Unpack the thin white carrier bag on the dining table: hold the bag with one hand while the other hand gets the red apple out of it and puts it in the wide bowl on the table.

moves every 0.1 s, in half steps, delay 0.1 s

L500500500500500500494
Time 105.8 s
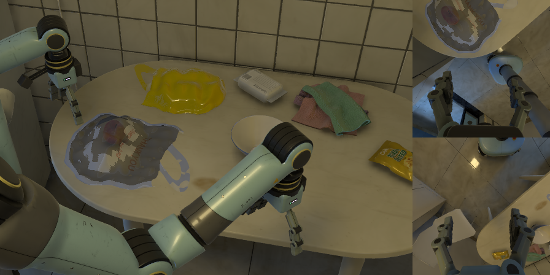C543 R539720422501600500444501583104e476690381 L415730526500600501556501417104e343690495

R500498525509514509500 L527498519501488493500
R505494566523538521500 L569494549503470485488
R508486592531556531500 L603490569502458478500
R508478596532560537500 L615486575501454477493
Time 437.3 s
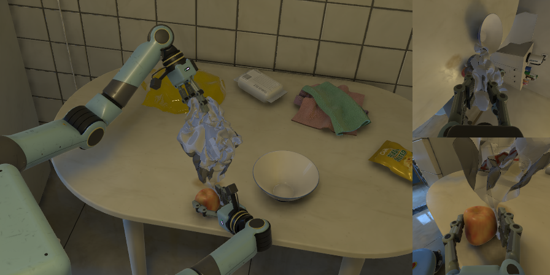C543 R506798511444529578581500559067e483769411 L501746548552572454553430452006e423743522

hold
hold
R500502500
hold
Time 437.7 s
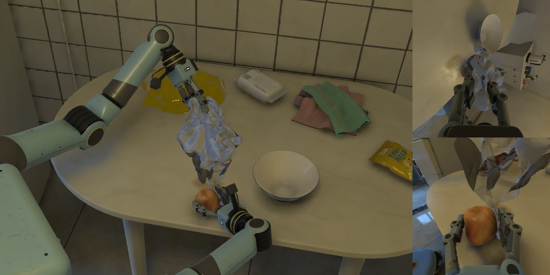C543 R505798511444529577581500559066e483769411 L501746548552572454553430452006e423743522

hold
R500502500499500498500
hold
hold
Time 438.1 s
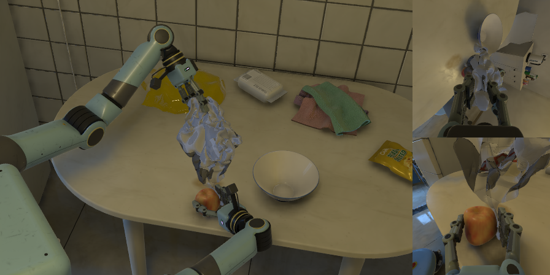C543 R506798511444529577581500559066e483769411 L501746548552572454553430452006e423743522

hold
hold
hold
hold
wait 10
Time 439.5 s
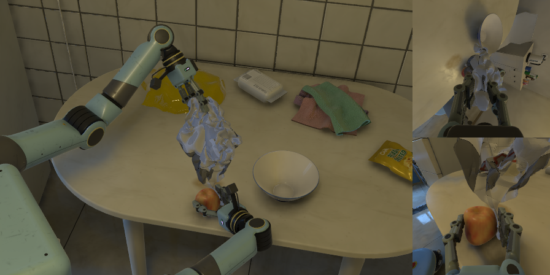C543 R506798511444529577581500559066e483769411 L501746548552572454553430452006e423743522

hold
hold
hold
hold
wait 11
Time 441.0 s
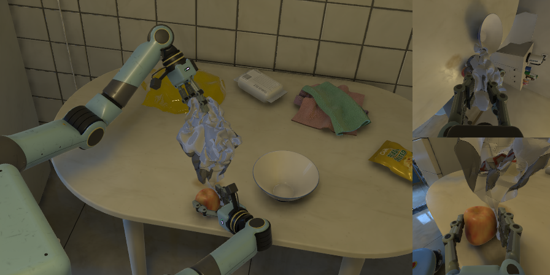C543 R506798511444529577581500559066e483769411 L501746548552572454553430452006e423743522

hold
hold
hold
hold
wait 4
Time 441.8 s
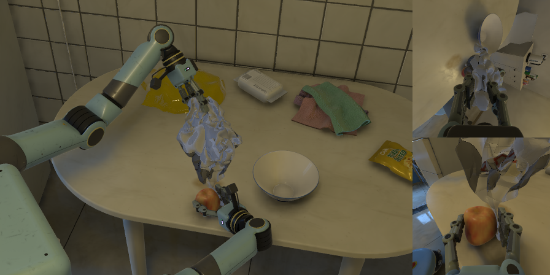C543 R506798511444529577581500559066e483769411 L501746548552572454553430452006e423743522

hold
hold
hold
hold
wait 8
